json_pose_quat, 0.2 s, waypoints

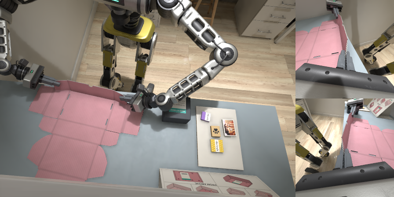R 417 -181 873, -18 87 -45, 89 34 30, 2. L 386 137 874, 0 -89 -45, -94 16 -31, 2. Base. Camera 657 304 1586, -39 -7 -92, -30 95 5
{"right": {"position": [0.417, -0.181, 0.873], "rotation": [0.341, -0.417, -0.744, -0.396], "gripper": 0.002}, "left": {"position": [0.386, 0.137, 0.874], "rotation": [0.300, 0.486, -0.700, 0.428], "gripper": 0.002}, "base": [0.000, 0.000, 0.000]}

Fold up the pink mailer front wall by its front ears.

{"right": {"position": [0.417, -0.181, 0.871], "rotation": [0.365, -0.502, -0.689, -0.374], "gripper": 0.000}, "left": {"position": [0.388, 0.137, 0.872], "rotation": [0.327, 0.563, -0.640, 0.407], "gripper": 0.000}}
